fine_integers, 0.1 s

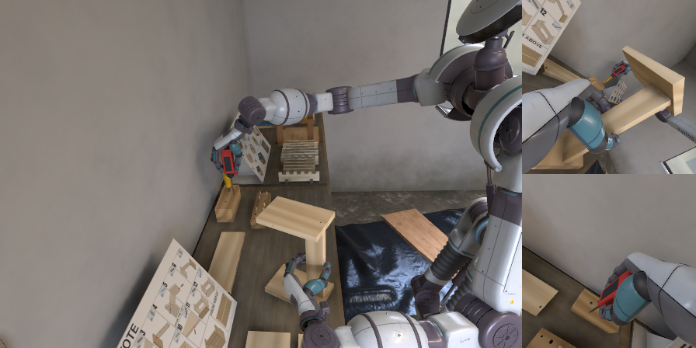R 857 -181 1073, 0 0 -100, 100 5 0, 35, tips 23 28 153, 29 84 154, 6 85 154. L 526 253 985, -46 -89 -1, -89 46 0, 48, tips 22 -24 153, 30 -92 154, 6 -93 154. Base. Camera 531 980 1704, 15 -86 -49, -99 -12 -9
85744,-18106,107291,-21657,-22755,-50,3548,2258,2843,15315,2941,8360,15441,590,8503,15448,52620,25262,98487,8583,-14094,8521,4828,2184,-2406,15313,3035,-9249,15447,555,-9300,15439,0,0,0

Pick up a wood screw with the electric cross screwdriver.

80776,-16026,106991,-20435,-23856,-50,2097,2561,6946,13911,2970,5667,14533,659,6979,14923,52589,25262,98510,8588,-14098,8525,3384,2561,-6485,14097,2984,-6564,14757,590,-7737,15010,-4,-2,1
